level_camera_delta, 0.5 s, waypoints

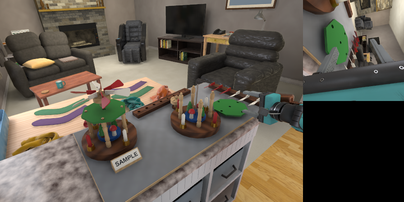R 385 376 637, -39 21 89, -8 -98 19, 74. Camera 1350, -3 48 88, 100 5 0

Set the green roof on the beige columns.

R506546506504508501500
